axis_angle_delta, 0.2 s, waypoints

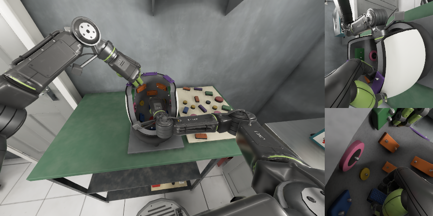R 551 -73 98, 65 4 -76, 76 -7 65, 15, tips 14 30 123, 14 75 124, 7 45 63, -10 43 56, -22 42 51. L 554 -3 260, 58 -20 -79, 63 72 29, 15, tips 15 -32 124, 22 -62 125, 6 -62 125, -10 -43 56, -22 -42 51. Base. Camera 104 -19 505, 71 -18 -68, -24 -97 0

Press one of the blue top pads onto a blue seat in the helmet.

right position: -0.8 0.2 2.3; rotation: -0.76 -0.65 0.01 0.9; gripper: 0.2; thumb: 0.1 1.1 -0.3; index: 0.0 -0.6 0.0; middle: 0.0 0.0 0.0; ring: 0.0 0.0 0.0; little: 0.0 0.0 0.1
left position: 0.0 -0.2 -0.4; rotation: 0.59 0.81 -0.04 0.4; gripper: 0.1; thumb: 0.9 -5.1 -3.5; index: -0.2 2.7 -1.3; middle: -0.2 2.3 -1.1; ring: 0.0 0.1 0.0; little: 0.0 0.0 0.0
base: 0.0 0.0 0.0
